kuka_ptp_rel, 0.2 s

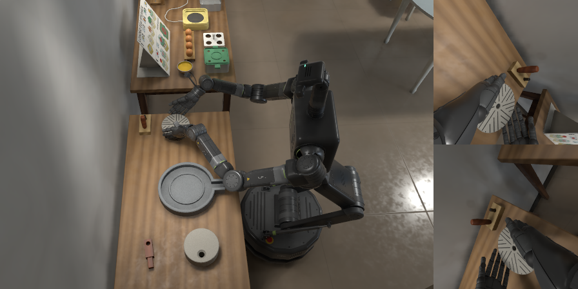R joints 41 29 -15 81 63 -64 94, 648 -204 114, 34 92 -17, 56 -34 -75, 31, tips 56 104 74, 26 144 97, 4 156 99, -17 152 87, -40 129 76. L joints 63 0 -61 64 37 -45 143, 653 -166 108, 33 -93 -17, -56 -33 76, 29, tips 55 -104 75, 27 -143 97, 4 -152 103, -16 -149 92, -39 -127 79. Torso joints 236. Base. Camera 376 996 1549, 3 -58 -81, -100 -8 2

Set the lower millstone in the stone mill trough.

R: PTP_REL {A1 0.24, A2 0.33, A3 -0.10, A4 0.55, A5 -0.41, A6 -0.51, A7 0.80}
R: GRIP(26.7)
R: SET_middle({middle_x 0.1, middle_y -3.0, middle_z 2.5})
R: SET_ring({ring_x -0.8, ring_y -1.9, ring_z 0.5})
R: SET_little({little_x -0.5, little_y -3.7, little_z 2.7})
L: PTP_REL {A1 0.26, A2 0.31, A3 0.13, A4 0.70, A5 0.28, A6 -0.78, A7 -0.05}
L: GRIP(27.4)
L: SET_little({little_x -0.5, little_y 1.6, little_z 0.7})
SET_base({forward 0.3, left -0.2, turn_left -0.03})
